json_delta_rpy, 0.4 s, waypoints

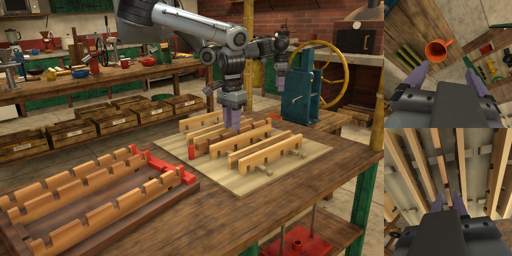R 389 -442 76, -1 0 -100, 70 -71 0, 28. L 607 118 68, 0 0 -100, 0 -100 0, 94. Base. Camera 423 -1372 435, -17 92 -36, 99 16 -6

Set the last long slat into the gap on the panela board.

{"right": {"position": {"x": -0.7, "y": -0.5, "z": -33.7}, "rotation": {"roll": 0.1, "pitch": -0.5, "yaw": 0.0}}, "left": {"position": {"x": 0.0, "y": -0.1, "z": 0.2}}, "base": {"forward": -0.1, "left": 0.0, "turn_left": 0.0}}
